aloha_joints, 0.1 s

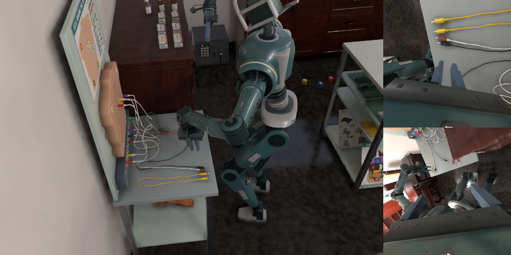R joints -25 131 52 120 -23 59 -143, 324 -88 1177, -5 60 -80, 17 -79 -60, 110. L joints 96 87 -117 123 86 -78 -54, 288 370 852, -16 -4 -99, 99 1 -16, 19. Torso joints 384. Base. Camera -22 1460 2028, 21 -71 -68, -97 -24 -4
[1.667, 1.514, -2.040, 2.145, 1.501, -1.363, -0.935, 0.17, -0.443, 2.289, 0.912, 2.096, -0.407, 1.032, -2.489, 1.00, 0.384, 0.000, 0.000, 0.000]

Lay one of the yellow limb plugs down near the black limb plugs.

[1.628, 1.516, -2.028, 2.018, 1.619, -1.439, -0.680, 0.17, -0.443, 2.290, 0.912, 2.095, -0.407, 1.032, -2.489, 1.00, 0.384, 0.000, 0.000, 0.000]
